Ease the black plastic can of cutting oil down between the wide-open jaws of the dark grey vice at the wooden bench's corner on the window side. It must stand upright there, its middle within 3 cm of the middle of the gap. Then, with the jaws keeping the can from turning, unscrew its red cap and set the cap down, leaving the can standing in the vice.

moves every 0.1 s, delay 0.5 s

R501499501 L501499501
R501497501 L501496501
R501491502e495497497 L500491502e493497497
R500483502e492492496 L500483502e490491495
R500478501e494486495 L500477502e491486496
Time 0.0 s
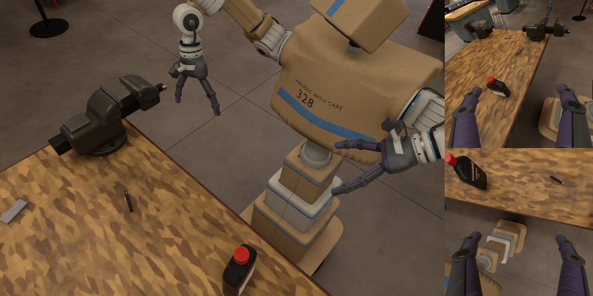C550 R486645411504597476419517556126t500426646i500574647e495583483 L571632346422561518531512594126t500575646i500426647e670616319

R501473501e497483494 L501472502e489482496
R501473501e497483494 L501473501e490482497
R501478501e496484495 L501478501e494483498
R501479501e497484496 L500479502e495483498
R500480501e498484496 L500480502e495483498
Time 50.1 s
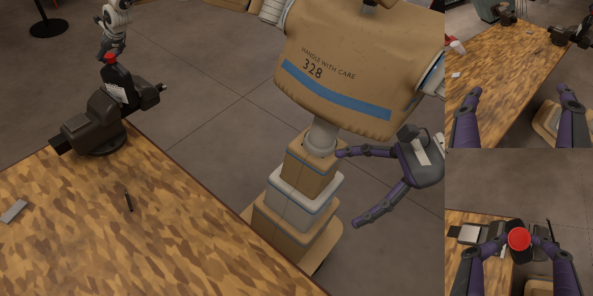C550 R403653484457584533561500579031t500476645i500524645e476588488 L564613321427568504504499600126t500575646i500426647e664588317

R503497501501492499500
R503497501501487499500
R503498502500486500500
R503497502500486500500
R503497502501483500500
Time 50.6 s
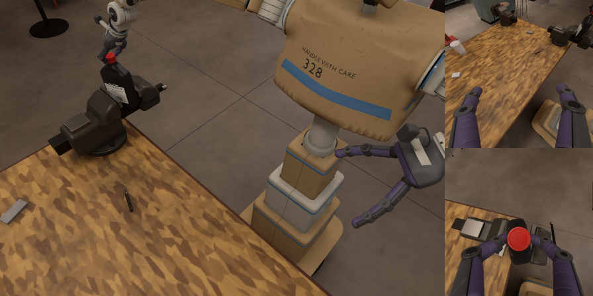C550 R403653484453584528552501585031t500476645i500524645e478587496 L564613321427568504504499600126t500575646i500426647e664588317

R503498502501481500500
R503498502500480500500
R503498502500480500500
R503498502501481500500
R503498502501482500500
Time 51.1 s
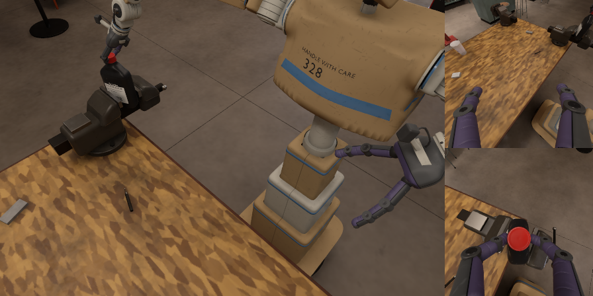C550 R403653484449584519535500594031t500476645i500524645e479588504 L564613321427568504504499600126t500575646i500426647e664588317

R502497502500481500500
R502497503500481500500
R502498503500482500500
R502498502500482500500
R502497502501484500500
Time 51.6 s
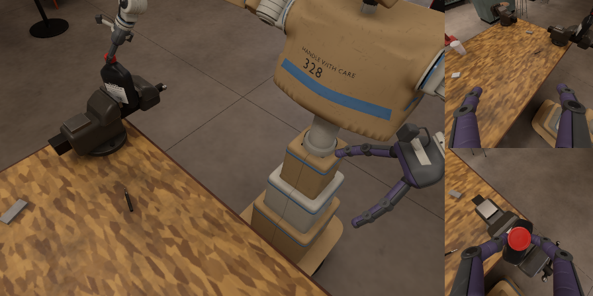C550 R403653484445584498496500600031t500477645i500524645e484594518 L564613321427568504504499600126t500575646i500426647e664588317

R502497502501487500500
R502498501500493500500
hold
hold
Rt500533483i500454473
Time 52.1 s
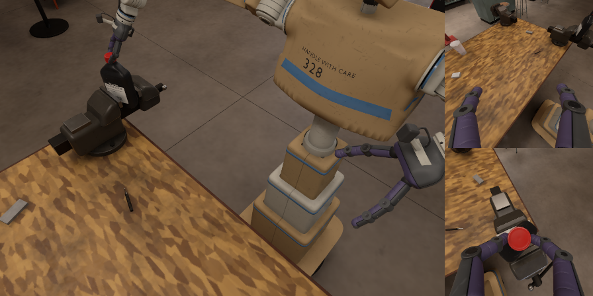C550 R403653484450584480463500593031t500477645i500524645e486598523 L564613321427568504504499600126t500575646i500426647e664588317

Rt500512496i500482494
R503497501t500499500i500501500
Rt500497500i500503500
Rt500495500i500504500
Rt500491500i500508500
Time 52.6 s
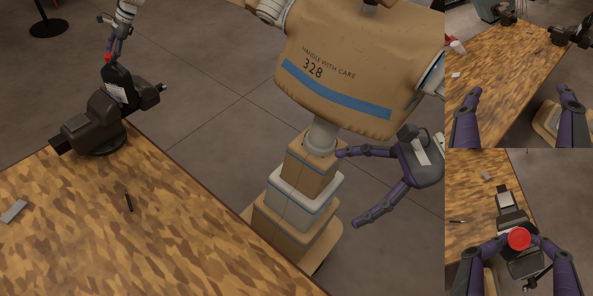C550 R403653485451584477458500591031t500477645i500524645e486598523 L564613321427568504504499600126t500575646i500426647e664588317

R502498500t500490501
Rt500494501i500505501
Rt500498501
Rt500501500i500501501
hold
